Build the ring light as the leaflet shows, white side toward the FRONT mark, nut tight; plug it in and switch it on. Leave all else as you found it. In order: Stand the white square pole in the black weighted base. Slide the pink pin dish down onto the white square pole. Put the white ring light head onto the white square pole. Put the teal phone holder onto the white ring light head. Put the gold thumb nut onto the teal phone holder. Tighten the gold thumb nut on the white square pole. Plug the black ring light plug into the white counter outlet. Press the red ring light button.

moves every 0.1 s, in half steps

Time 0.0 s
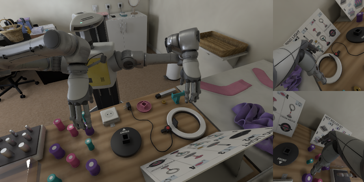C542 R454601334500600500506500400104t509490633i525612635m507613635r489613631e365561358 L553610371500600500494500600104t509510633i525388635m507387635r489387631e577614460

R497498502 L497498502
E490503
E464511
E431522
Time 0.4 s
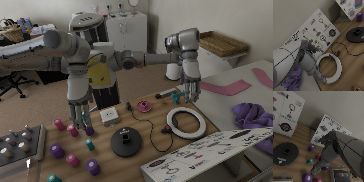C542 R454601334500600500506500400104t509490633i525612635m507613635r489613631e365561358 L553610371500600500494500600104t509510633i525388635m507387635r489387631e577614460

E402531
E388535
R499498502 E393533
E418525
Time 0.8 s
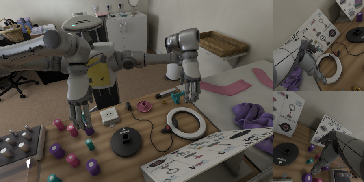C542 R454601334500600500506500400104t509490633i525612635m507613635r489613631e365561358 L553610371500600500494500600104t509510633i525388635m507387635r489387631e577614460

hold
hold
hold
hold
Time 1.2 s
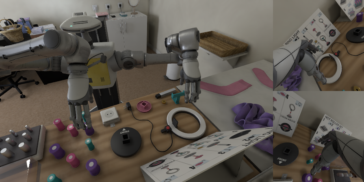C542 R454601334500600500506500400104t509490633i525612635m507613635r489613631e365561358 L553610371500600500494500600104t509510633i525388635m507387635r489387631e577614460

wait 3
L499496502
R498492501e502496499 L499490502e500492500
R498482501e502486499 L498482501e500484500
R497474503e502478499 L497474503e500476500
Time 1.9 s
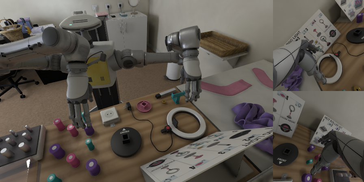C542 R454598334500600500506500400104t509490633i525612635m507613635r489613631e365559358 L553607371500600500494500600104t509510633i525388635m507387635r489387631e577612460

R497468503e502470499 L497466503e500468500
R498458501e502462499 L498458501e500460500
R498450501e504456501 L498450501e501452498
R497446503e503456503 L498444501e501450498
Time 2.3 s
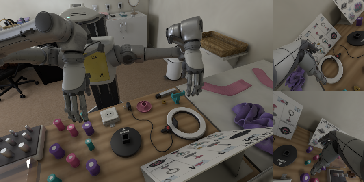C542 R454589334500600500506500400104t509490633i525612635m507613635r489613631e365551358 L553598371500600500494500600104t509510633i525388635m507387635r489387631e577604460

R497454503e504462501 L498452501e501456498
R499460502e504464499 L497460503e500462500
R499460502e504464499 L499460502e500462500
R498460501e502464499 L499460502e500462500
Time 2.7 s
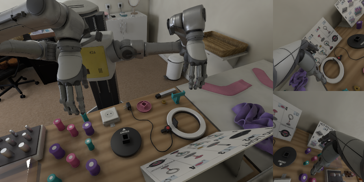C542 R454580334500600500506500400104t509490633i525612635m507613635r489613631e366542359 L553589371500600500494500600104t509510633i525388635m507387635r489387631e577594460

R498460501e502462499 L497458503e500460500
R498460501e502462499 L497458503e500460500
R497456503e502462499 L498458501e500460500
R497458503e502462499 L498460501e500460500
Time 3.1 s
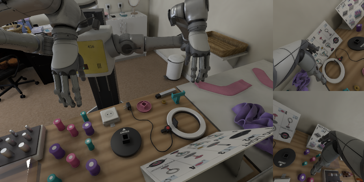C542 R454571334500600500506500400104t509490633i525612635m507613635r489613631e365533359 L553580371500600500494500600104t509510633i525388635m507387635r489387631e577586460

R498460501e502462499 L497460503e500460500
R498458501e502462499 L497456503e500458500
R497458503e502462499 L498456501e500458500
R497456503e504460499 L498456501e500458500
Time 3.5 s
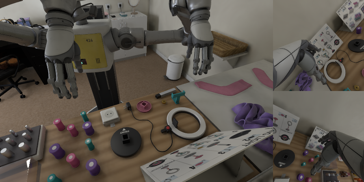C542 R454562334500600500506500400104t509490633i525612635m507613635r489613631e365524359 L553571371500600500494500600104t509510633i525388635m507387635r489387631e577577460

R498458501e502462499 L497458503e500460500
R498458501e504460499 L497456503e500458500
R497456503e504460499 L498456501e500458500
R497456503e504460499 L498456501e500458500
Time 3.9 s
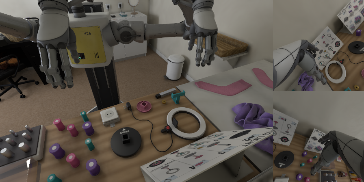C542 R454553334500600500506500400104t509490633i525612635m507613635r489613631e365515359 L553562371500600500494500600104t509510633i525388635m507387635r489387631e577568460

R497458503e504462499 L497456503e500458500
R498460501e504462499 L497458503e500460500
R498460501e502462499 L499460502e500462500
R498458501e502462499 L499458502e500458500
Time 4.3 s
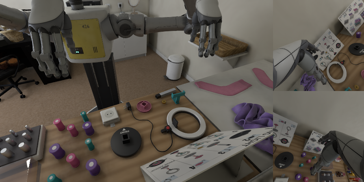C542 R454545334500600500506500400104t509490633i525612635m507613635r489613631e365507359 L553553371500600500494500600104t509510633i525388635m507387635r489387631e577559460

R497458503e502462499 L497458503e500458500
R497458503e504462499 L495458503e500460500
R497458503e504462499 L497458503e500460500
R497464503e503464497 L498462501e500462500
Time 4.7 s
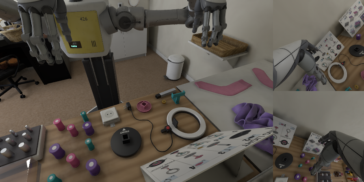C542 R454536334500600500506500400104t509490633i525612635m507613635r489613631e365498359 L553545371500600500494500600104t509510633i525388635m507387635r489387631e577550460

R497472503e504468495 L498470501e499468502
R498480501e503480497 L497478503e499478502
R498488501e504492499 L497488503
hold
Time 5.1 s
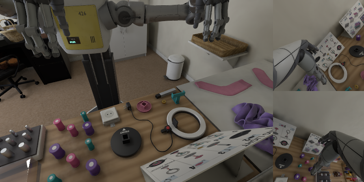C542 R454533334500600500506500400104t509490633i525612635m507613635r489613631e365493358 L553542371500600500494500600104t509510633i525388635m507387635r489387631e577546460

hold
hold
B499500502
B493499511
B484497527
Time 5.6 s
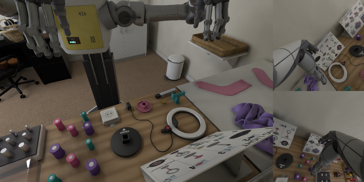C542 R455533334500600501508501400104t509490633i525612635m507613635r489613631e366493359 L554542373500600501492499600104t509510633i525388635m507387635r489387631e577546464

B474494543
B466492555
B462492562
B461492563
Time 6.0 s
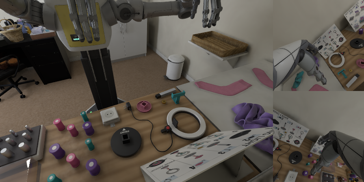C542 R472532356500600500523500403104t509490633i525612635m507613635r489613631e380492365 L563541410500600500477500597104t509510633i525388635m507387635r489387631e572546501

B465492558
B472494548
B481496533
B491498515
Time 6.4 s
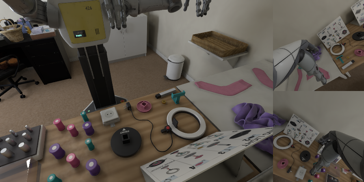C542 R483532377500600500537500407104t509490633i525612635m507613635r489613631e392493372 L566541443500600500463500593104t509510633i525388635m507387635r489387631e562545534

hold
hold
hold
hold
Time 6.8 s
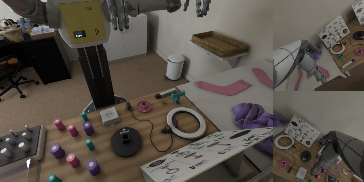C542 R484533376500600500537501407104t509490633i525612635m507613635r489613631e392493372 L567542442500600500463500593104t509510633i525388635m507387635r489387631e561546536

hold
hold
hold
hold
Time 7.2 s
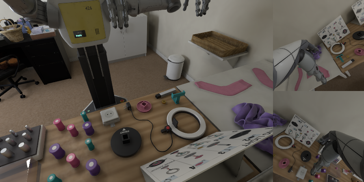C542 R484532377500600500537500407104t509490633i525612635m507613635r489613631e392493372 L567541444500600500463500593104t509510633i525388635m507387635r489387631e561546536

Rm500499500 L497498501
Ri498500500m499487501r500493501
Ri495500500m498454486r499465497
Ri493500499m499442464r500435471
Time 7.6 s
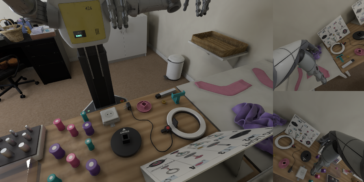C542 R484532377500600500537500407098t509490633i523612635m505595635r488602632e392493372 L567541443500600500463500593104t509510633i525388635m507387635r489387631e561546536

R496498502i494500499m501452451r500442448
Rm502478462r503468446
Rm501494482r501493467
Ri499500500m501498492
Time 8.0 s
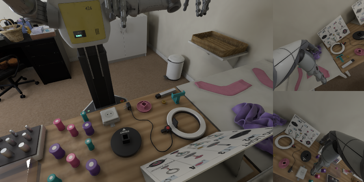C542 R484532377500600500537500407074t509490633i517612634m507547585r489544575e392493372 L567541443500600500463500593104t509510633i525388635m507387635r489387631e561546536

Rm500500495r500500496
hold
R496502502t501504501i500493502 L494500501t500498500i500502500m500502500r500502500
R494518506502498497500t501507501i500490502 L491516496t501495501i500505501m500505500r500505500
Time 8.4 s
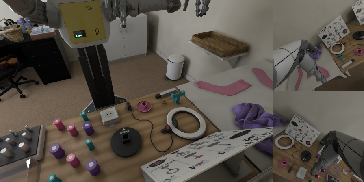C542 R484533377500600500537500407072t509491633i516611634m507547580r489544571e392493372 L567542443500600500463500593104t509510633i525388635m507388635r489387631e561546536

R492538509506494492500t502510501i500487501 L487534491t501492500i500508500m500508500r500508500
R489562512509490487500t502510500i500488500 L479556484500498500500t502491500i500509500m500510500r500510500
R487582516511488483500t502510500i500490500 L473574479t502490500i500510500m500511500r500511500
R485594519512488482500t502509500i500491500 L471584476t502490500i500510500m500511500r500511500
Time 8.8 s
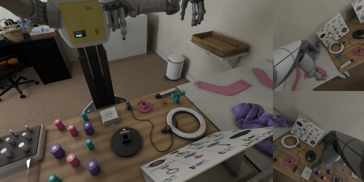C542 R483546380508599506543502410052t511503634i516595636m507547580r489544571e387502366 L563554440500600500462500592083t511499634i525399635m506399635r489398631e561551537

R486598522515486481500t502509500i500496500 L471588476498498499500t502489500i500511500m500511500r500511500
R486600522515486481500t501503500i500496500 L470590477t502489500i500511500m500511500r500511500
R486602522513486480500t501503500 L468590476500498500500t501495500i500506500m500507500r500506500
R487602520513486480500t500503500i500496500 L469590474t501486499i500507499r500506500
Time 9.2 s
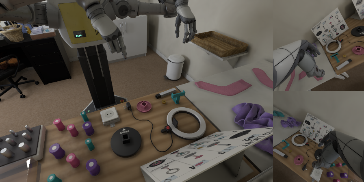C542 R481568385521596517553504415042t512510634i516589636m507547580r489544571e378520359 L557574434500600501460499592058t513487634i525412636m506412635r489411631e560558538

R487602520516486479500t501522498i502479497m500500498r500500498 L469590474498498499500t500501500i500501500r500501500
R487602520516486479500t500500499i500501500m500499500r500500501 L471590476t500499500i500503500m500504500r500504500
R485602519513486480500t500497500m500500501r500500501 L471590476497498501500t500495500i500504500m500503500
R487602520513486480500i499512501m500500501r500500501 L471590476t502472495i499516498m500508499
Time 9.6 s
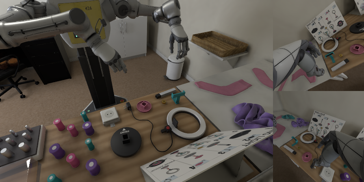C542 R479590389532590530562504422033t513516634i517585636m507547580r489543571e368541356 L551594428500600500459500591051t513483634i525416635m506415635r489415631e559564536

R487602520513486480500 L471590476500498500500t500499500i500501500m500501500
R487602520513486480500 L472590474t499507501
R486602517513486480500 L472590474498498499500i501492501
R488590514512488482500 L469592474498498499500
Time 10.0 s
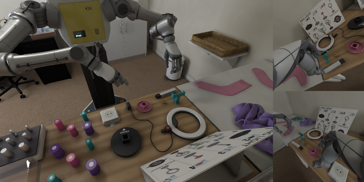C542 R477612394540581543571502430039t512513634i516588636m507547580r489544571e358563359 L545614422500600501458499591047t513480634i525418635m506417635r489416631e557579531

R491572513510492485500 L471592476
R493552510508494488500 L472590477497498501500
R494536506506496492500 L474590478
R496518502 L479578484500498500500
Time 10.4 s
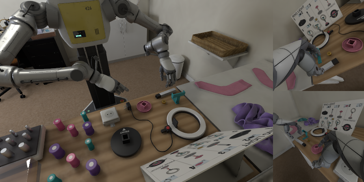C542 R476624397544574550575500434039t512513634i516588636m507547580r489544571e353573362 L540634417500600500457500590049t513482634i525417635m506416635r489416631e550596526

L485566490
L491548496
L496532499
L499514502
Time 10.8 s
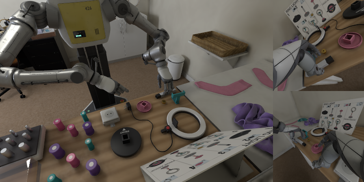C542 R476625397545574550575500434039t512513634i516588636m507547580r489544571e353574362 L538646415500600500456500590049t513482634i525417635m506416635r489416631e545603525

hold
hold
L497498501
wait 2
R496498502 L496496502
R495496504
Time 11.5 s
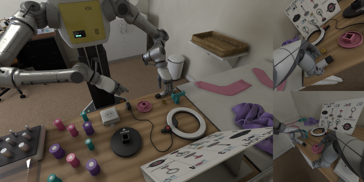C542 R476625397544574550575500434039t512513634i516588636m507547580r489544571e353574362 L538647415500600500456500590049t513482634i525417635m506416635r489416631e544603525

hold
hold
hold
L500516500t501495500i500503500m500503500r500503500
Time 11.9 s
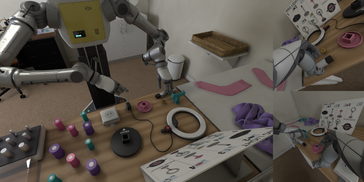C542 R476625397544574550575500434039t512513634i516588636m507547580r489544571e353574362 L538647415500600500456500590049t513482634i525417635m506416635r489416631e544603525

L500532500t501492500i500507500m500507500r500507500
L500536500t502489500i500510500m500510500r500510500
L501528498498500499500t502489500i500511500m500511500r500511500
L500518500t502490500i500511500m500511500r500511500
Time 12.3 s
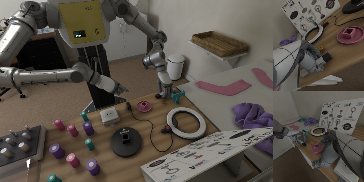C542 R476625397544574550575500434039t512513634i516588636m507547580r489544571e353574362 L538654415500600500456500590026t515470634i525428635m506428635r489427631e542606526

L497508501t500496499i499503499m500502499r500506500
Lt502479493i498512496m500506497r500506500
Lt505461481i497522491m500511495
Lt507451471i497530487m499516494r500509497
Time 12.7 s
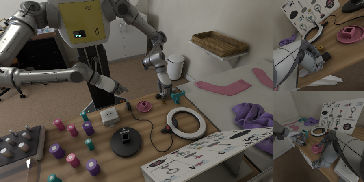C542 R476625397544574550575500434039t512513634i516588636m507547580r489544571e353574362 L538655415500600500456500590016t516464633i524432635m507432634r489432632e541607526

Lt507453472r500511496
Lt507453472i497531486m499516494
Lt506453472i498532485m500516493
Lt506453471
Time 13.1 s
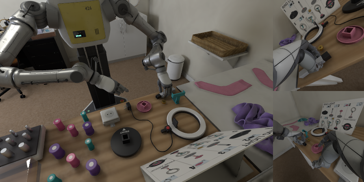C542 R476625397544574550575500434039t512513634i516588636m507547580r489544571e353574362 L538655415500600499456500590015t516464633i524432635m506433634r489434631e541607526

L499496502t506455473i497529486m500514493r500508497
L499486502t505457476i498527488m500513494
L496470499t504459479i497525489m500512495
L491450492498500503500t504461480i497524490r500508497
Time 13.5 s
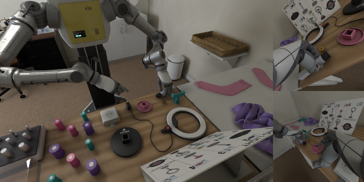C542 R476625397544574550575500434039t512513634i516588636m507547580r489544571e353574362 L538651414499600499456500590015t516464633i521432635m506433634r488435631e542606526

L483434482496500509500t503462481m500511495r500505498
L468430464495502518500t503462481
L457434449492504526500t503463482i499523491
L451442441490504529500t503464483
